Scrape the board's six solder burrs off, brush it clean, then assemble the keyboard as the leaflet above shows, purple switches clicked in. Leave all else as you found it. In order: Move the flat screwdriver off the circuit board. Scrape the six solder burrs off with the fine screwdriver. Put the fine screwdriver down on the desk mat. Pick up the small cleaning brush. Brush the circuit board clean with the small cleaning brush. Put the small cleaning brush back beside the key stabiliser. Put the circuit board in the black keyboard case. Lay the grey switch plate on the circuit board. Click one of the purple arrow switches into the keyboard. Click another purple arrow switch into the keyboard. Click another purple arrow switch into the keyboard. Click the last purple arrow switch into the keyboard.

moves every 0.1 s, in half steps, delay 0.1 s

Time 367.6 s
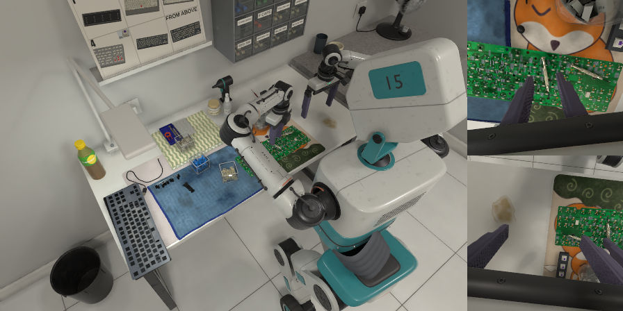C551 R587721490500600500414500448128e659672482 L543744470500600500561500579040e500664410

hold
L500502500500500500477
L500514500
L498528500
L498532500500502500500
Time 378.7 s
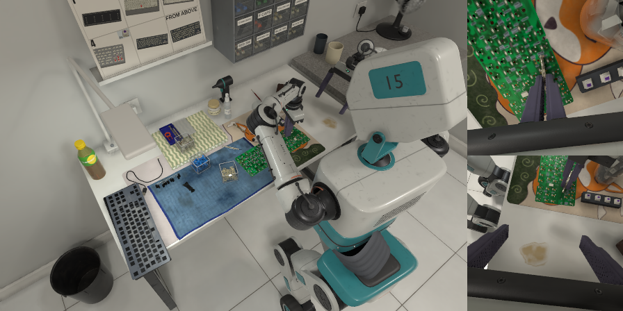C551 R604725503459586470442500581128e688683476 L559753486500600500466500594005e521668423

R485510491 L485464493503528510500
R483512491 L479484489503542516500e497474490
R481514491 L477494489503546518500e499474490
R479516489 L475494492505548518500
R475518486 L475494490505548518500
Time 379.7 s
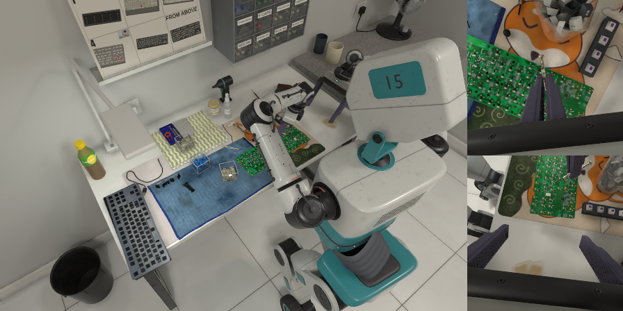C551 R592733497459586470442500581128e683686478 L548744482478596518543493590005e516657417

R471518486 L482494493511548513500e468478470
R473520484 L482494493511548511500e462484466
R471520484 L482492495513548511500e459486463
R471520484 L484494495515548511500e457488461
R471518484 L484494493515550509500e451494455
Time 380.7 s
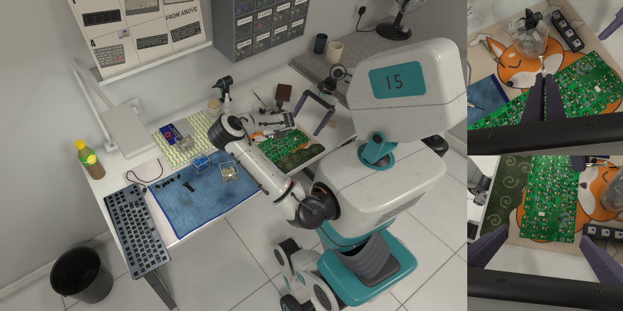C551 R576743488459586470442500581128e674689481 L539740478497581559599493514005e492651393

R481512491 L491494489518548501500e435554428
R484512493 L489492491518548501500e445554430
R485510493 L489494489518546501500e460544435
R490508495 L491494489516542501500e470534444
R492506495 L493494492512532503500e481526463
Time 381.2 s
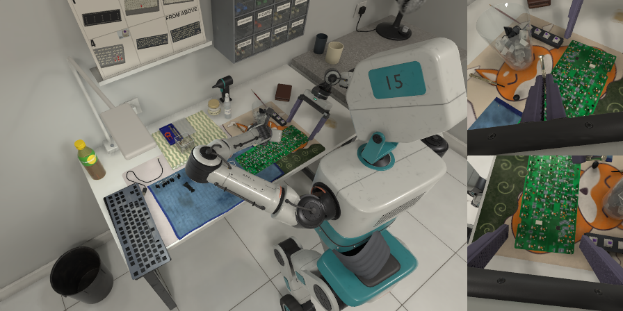C551 R571747485459586470442500581128e670691482 L536739475526569567594496468005e476663375

R494504496 L496496496508522501500e489520479
L498498498
R498500500 L498498500502504502500
L500500500
hold
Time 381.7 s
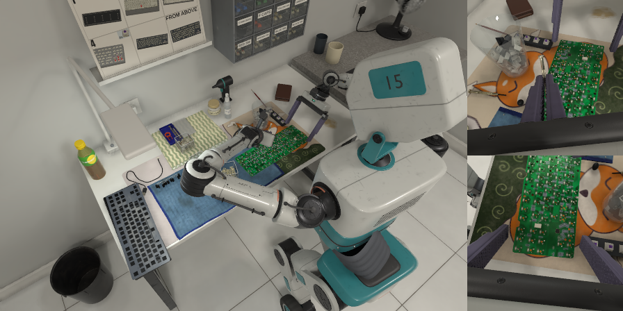C551 R569748485459586470442500581128e669691482 L535738474537565566587500451005e473668369

hold
hold
L500502498
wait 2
L502500500
hold
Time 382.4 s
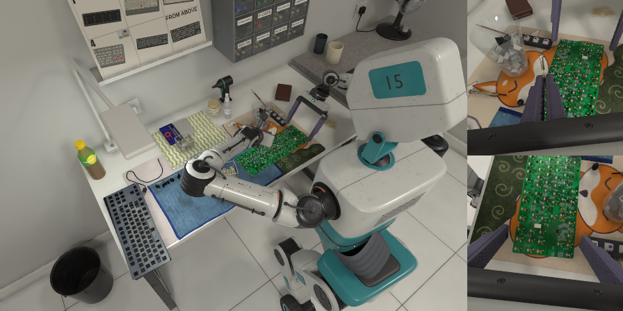C551 R569748485459586470442500581128e669691482 L535738473537565566587500451005e473668369

hold
R500514502500498500500
R500528504
R500526502
R500516500
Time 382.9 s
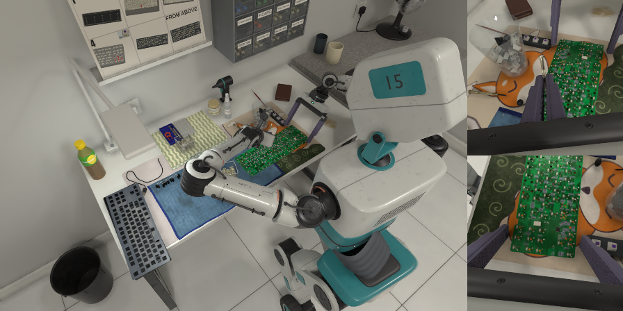C551 R569752485459586469441500581128e669693482 L536738473537565566587500451005e473668369

hold
hold
L498500500
hold
hold
hold
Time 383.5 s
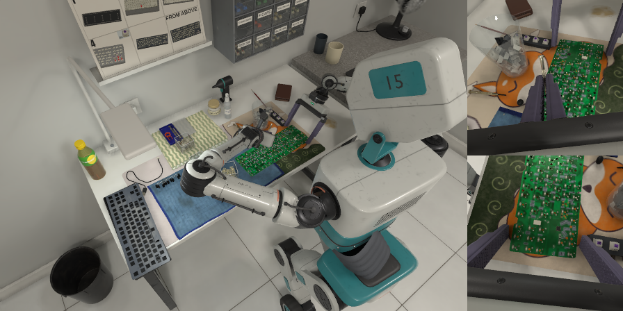C551 R569752485459586470441500581128e669693482 L535738473537565566587500451005e473668369

R498502500
hold
hold
R500502500500498500477
hold
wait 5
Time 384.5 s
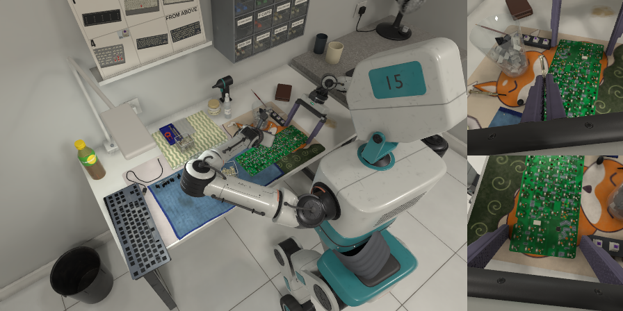C551 R569752485459586469440500580128e668693482 L535738473537565566587500451005e473668369

hold
hold
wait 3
L515502513506498498500
L530502526512498493500
L545504537515498491500
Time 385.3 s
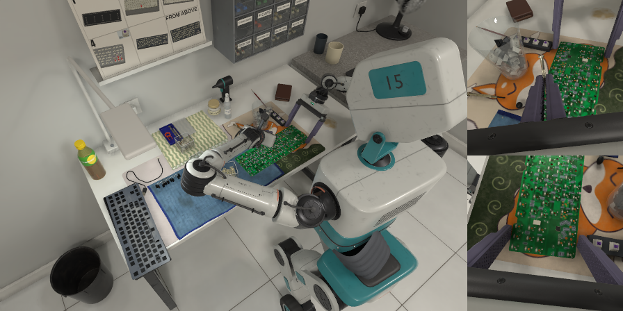C551 R569752485459586469440500580119e668693482 L538738475537563568587501451005e473669370

L551506543519496491500
L549508543519494491500
L541508537517496491500
L530508528514496493500
L521506519510498495500
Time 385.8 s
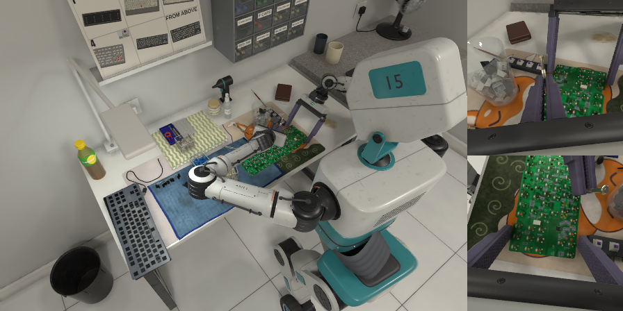C551 R569752485459586469440500580119e669693482 L550740486540548578589501454005e474689379

L511504511
L502502504502500498500
hold
hold
L478496493502488500500
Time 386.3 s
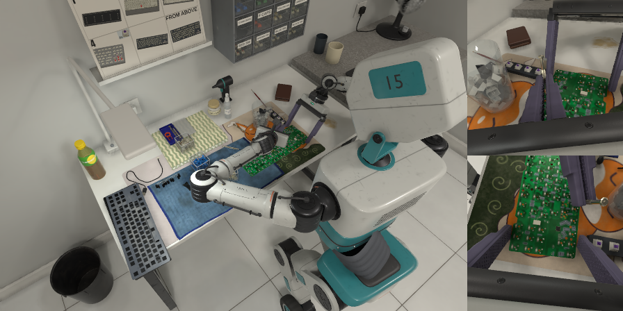C551 R569752485459586469440500580119e669693482 L552741488540545580589500455005e475696380

L451494487502476500500
L427496481502466500500e489526453
L414496480504458500500e491524455
L414498478504458500500
L422502479504462500500
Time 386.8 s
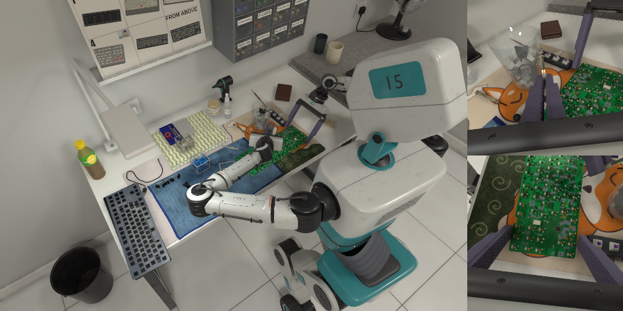C551 R569752485459586469440500580119e669694482 L535740483516543589598501482005e473701371

L441504484502472500500
L459504491502480500500
L478502495
hold
hold
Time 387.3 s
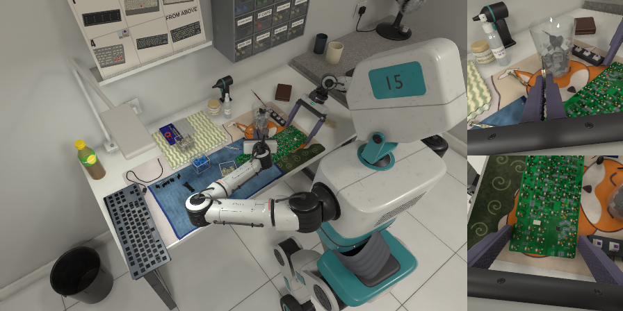C551 R569752485459586469440500580119e669694482 L523740480498541591600501502005e472705365

hold
hold
L508502495492512505500
L513506487483526509500
L517508481475536512500
L520510477471544512500
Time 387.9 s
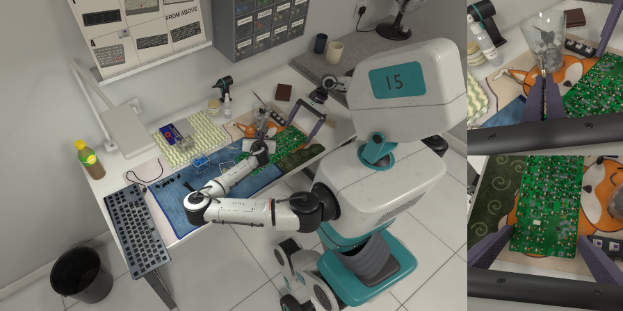C551 R569752485459586469440500580119e669694482 L525742478508549587599505488005e471701364

L522508474471546512500
L518506475473544512500
L518506475471544514500
L518508473469546514500e506472532
L520508471469546514500
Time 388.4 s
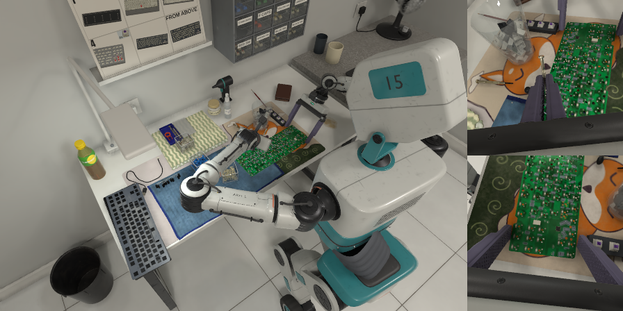C551 R569752485459586469440500580119e669694482 L530743471532572562584508447005e470683365

L520508469471546512500
L516506473475540510500
L511508481482528507500
L505508490490516505500
hold
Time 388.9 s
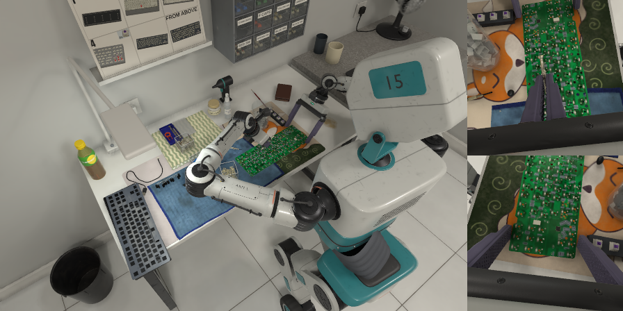C551 R569752485459586469440500580119e669693482 L534745465541586531560500420005e473681376

hold
L500504500
L500508500
L500510500
L498508500
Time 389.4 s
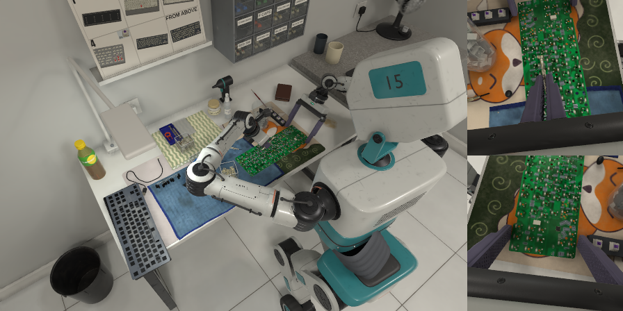C551 R569752485459586469440500580119e668693482 L534747464541586529559500419005e474681377

L498504500
hold
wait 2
L498502498
L494502496
L490502495
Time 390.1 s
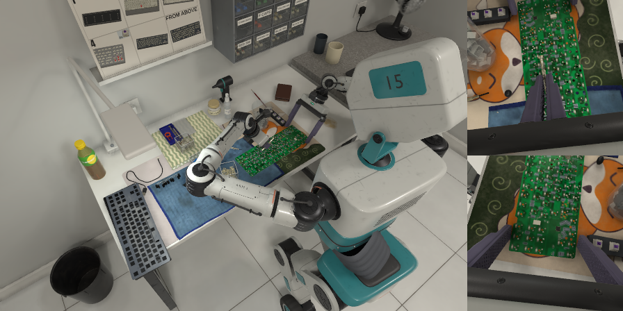C551 R569752485459586469440500580119e668693482 L534747464541586530559500420005e473682377

L489502493
L491502493
L492502495
hold
hold
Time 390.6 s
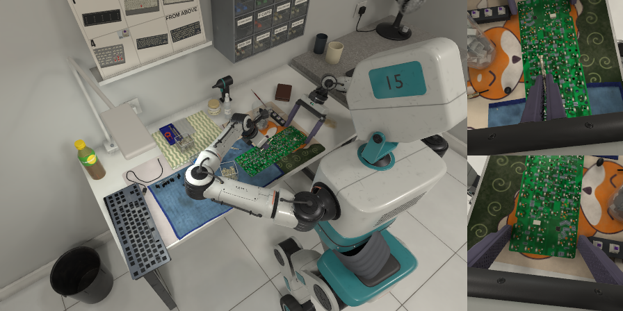C551 R569752485458586469440500580119e668694482 L533747463542586530559500419005e473682375

L492502497
L490502497
L490496497
L494492498498500504500
L502494504
L509498509e507490520
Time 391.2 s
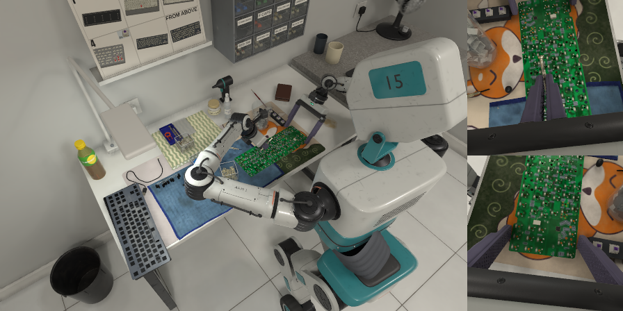C551 R569752485458585469440500580119e668694482 L532746463542586530559500419005e473682375

L509504509e505494514
L504510504e502498506
R500502502 L496508496
L489504491
L487504491
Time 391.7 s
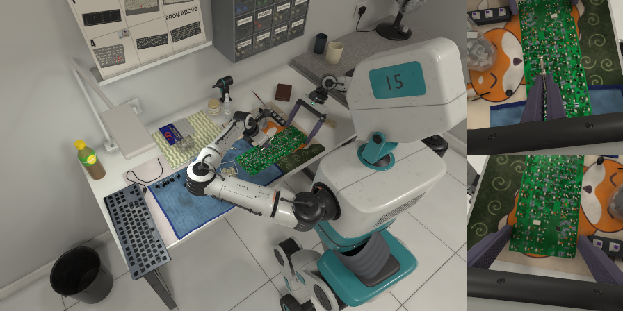C551 R569752485459586469440500580119e668694482 L533747464540587530559500419005e473681377

L489502493
L491498493
L494494496
L502496504
L511500507
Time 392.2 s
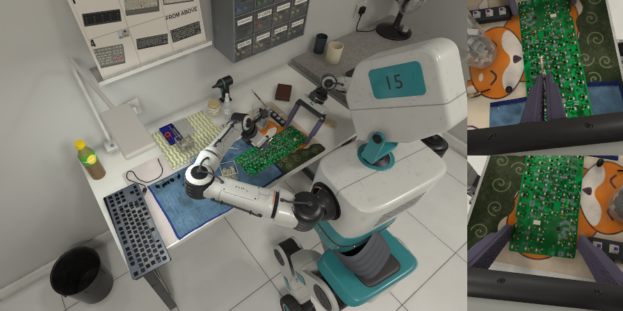C551 R569752485458585469440500580119e668694482 L532746463541586530559500419005e473681375

L509504507
L502508502
L494508496
L489504493
L489504491
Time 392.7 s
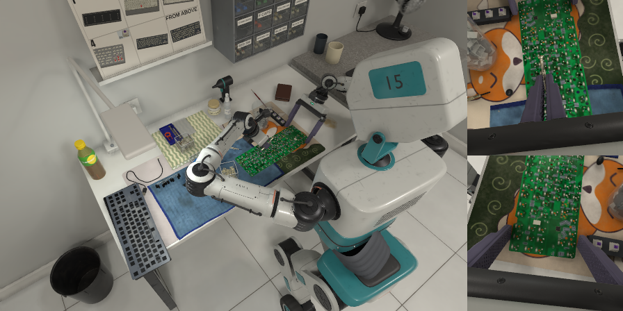C551 R569752485459586469440500580119e668694482 L533747464540586530559500419005e473681377

L491504491
L491498493
L494494496
L502496504
L509498509
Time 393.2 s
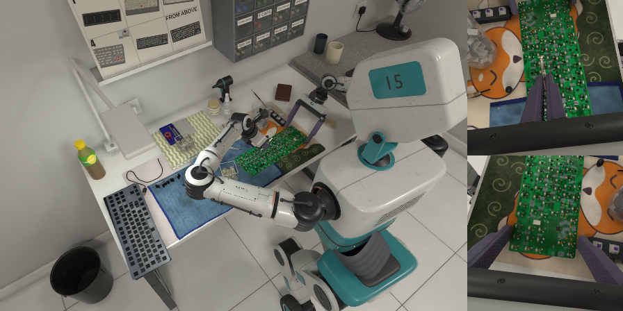C551 R569752485458585469440500580119e668694482 L532746463541586530559500419005e473682375

L509504507
L502510502
L496508496
L489504493
L487504491
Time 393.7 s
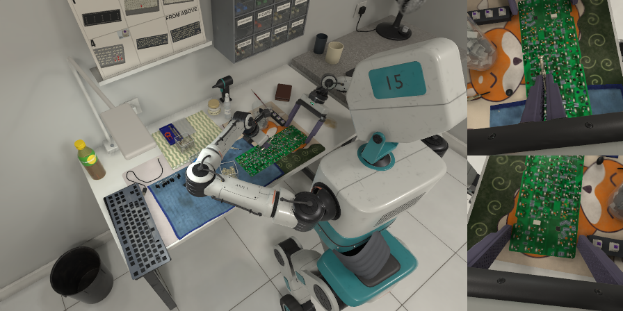C551 R569752485459586469440500580119e668694482 L533747464540587530559500419005e473682377

L489504493
L492500495
L498494498
L508492505
L517494511e505490514
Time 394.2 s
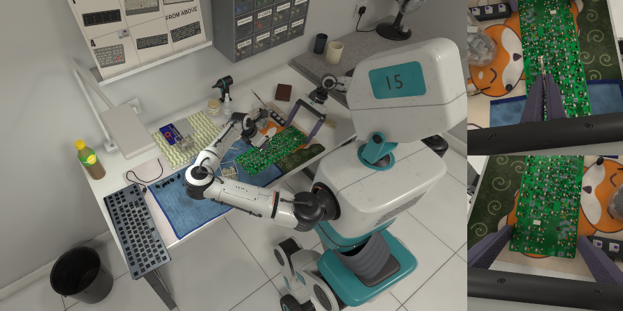C551 R569752485459586469440500580119e668694482 L531746463540587530559500419005e473682375

L511498509
L504500504
hold
hold
L515500519
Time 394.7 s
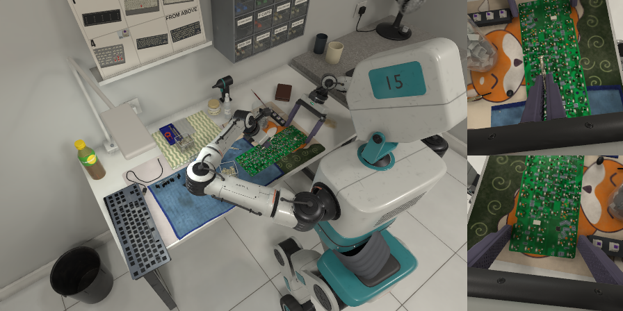C551 R569752485459586469440500580119e668694482 L534745464540587530559500419005e474680377

L535498540
L546498551
L548500553e532492564
L537504544500498502500
L524506528
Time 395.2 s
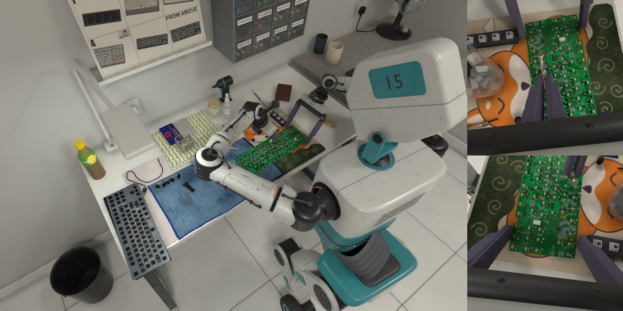C551 R569752485459586469440500580119e668693482 L544745476540587529559500419005e479680390

L511504513
hold
hold
L500506500
L500512500500502498500
L496508498
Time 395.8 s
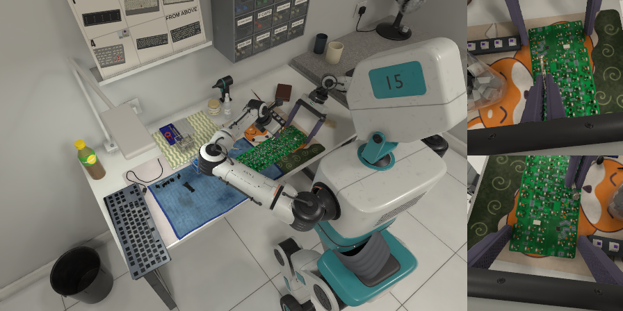C551 R569752485459586469440500580119e668693482 L546746478539587530560500420005e482680394

L492504495
L489506493
L489504493
hold
L492506497
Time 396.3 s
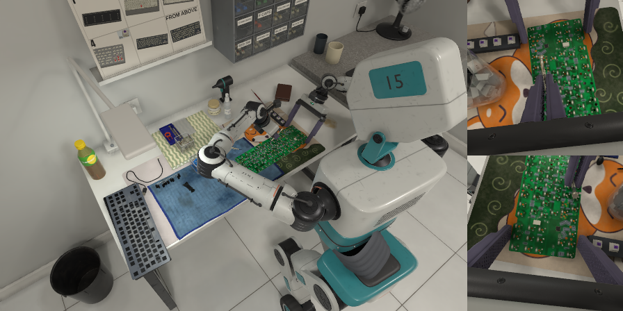C551 R569752485459586469440500580119e668694482 L545747478541586530559500419005e481681392

hold
hold
L490504495
L487500493
L490498495
L492494499
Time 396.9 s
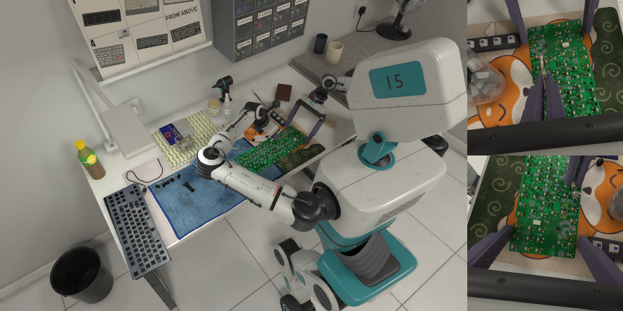C551 R569752485458585469440500580119e668694482 L544747477542586530559500419005e480681392

L500494504
L509496507
L509504507
L500510502
L494508496
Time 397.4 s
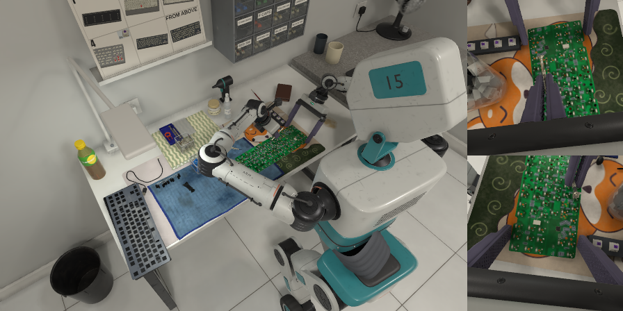C551 R569752485459586469440500580119e668694482 L546746478540587529559500419005e481680394

L489504493
L489504491
L489502493
L490498495
L492494497
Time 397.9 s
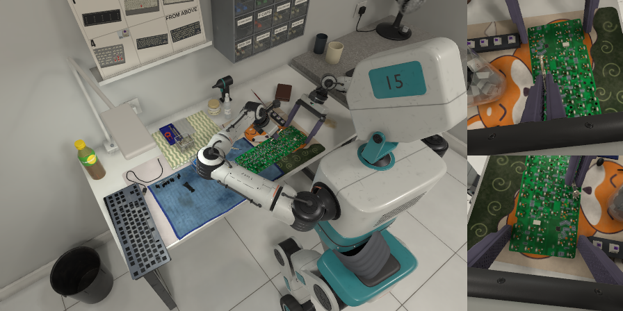C551 R569752485459586469440500580119e668694482 L544746477541586530559500419005e480681392

L500494504
L509498509e511484515
L511504507e509492513
L502510502e502502504
L494508496e496506494
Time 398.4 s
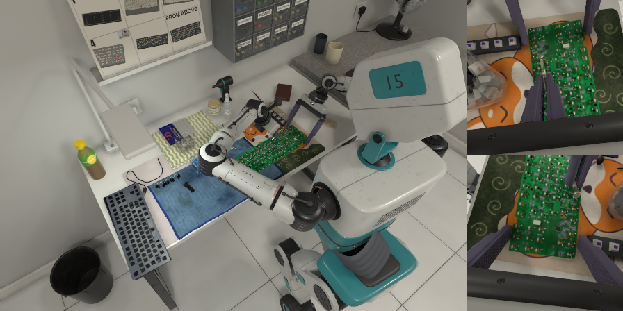C551 R569752485459586469440500580119e668693482 L545746478540587529559500419005e482680394

L489504493e493500488
L487504491e493500488
L487504491e495500492
L489500493e498498496
L494496496e500498500
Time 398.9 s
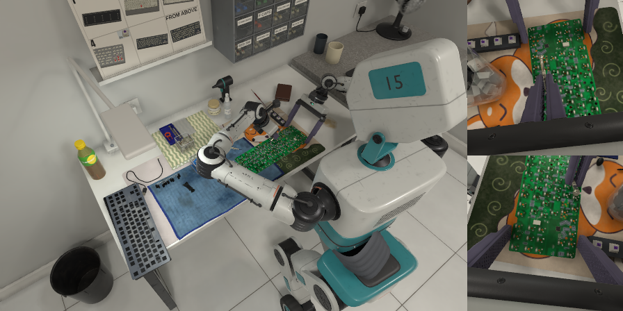C551 R569752485459586469440500580119e668694482 L544746477541586530559500419005e480680392

L502496504
L509498509
L509504507
L502510502
L496508496
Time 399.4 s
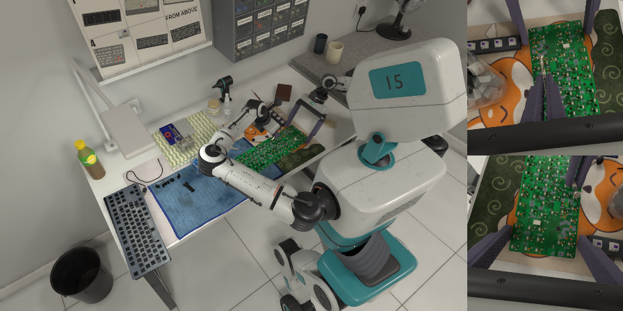C551 R569752485459586469440500580119e668694482 L545746478540587529559500419005e481680394

L489506493
L487504491
L489504491
L491500493
L494496496
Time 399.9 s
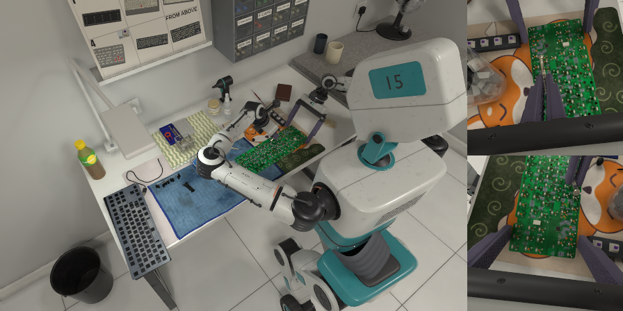C551 R569752485459586469440500580119e668694482 L544746477541586530559500419005e480681392

L502496504
L515494513
L513498509
hold
hold
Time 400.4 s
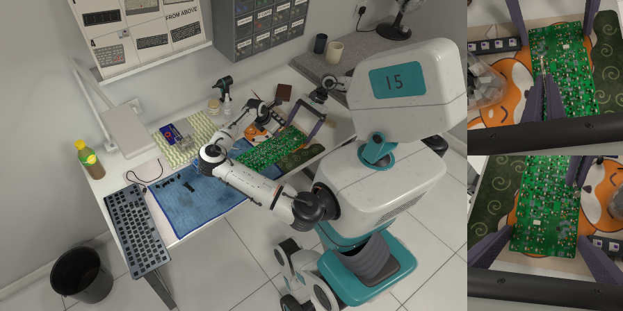C551 R569752485459586469440500580119e668694482 L546745478540587529559500419005e482680394

hold
L517500483498500502500
L532498466496500504500e502476498
L532502468496500504500e504478502
L524504476498500502500
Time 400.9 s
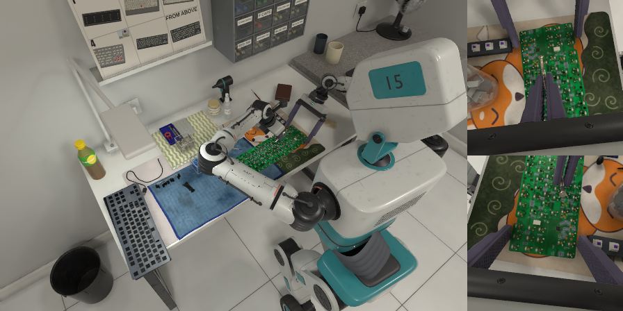C551 R569752485459586469440500580119e668694482 L549745475539588528559500419005e482678394

L513504487
hold
hold
hold
L500508500
L498514500
